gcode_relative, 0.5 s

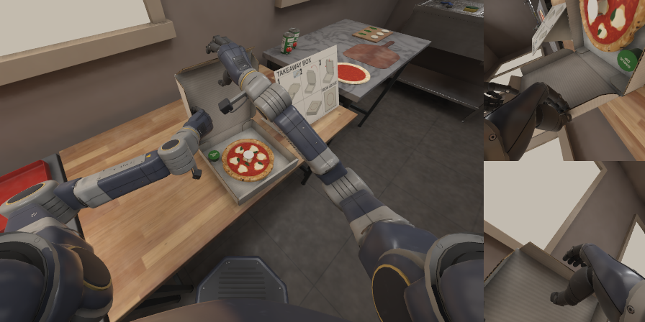R 634 78 355, 71 51 -49, 40 28 87, 72, tips 15 3 124, 21 90 125, 4 90 125, -12 91 122, -28 92 108. L 571 171 196, 76 55 -34, -58 81 1, 0, tips 15 -39 124, 21 -52 125, 4 -51 125, -13 -51 122, -28 -50 109. Base. Head 0 54. Camera 107 1 602, 59 0 -81, 0 -100 0

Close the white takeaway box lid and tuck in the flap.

T1 G91 G1 X-33.6 Y-2.0 Z-17.2 A-13.8 B18.1 C-2.4 S71.8
T2 G91 G1 X-15.9 Y-11.4 Z-4.6 A3.5 B-4.9 C-0.3 S0.0
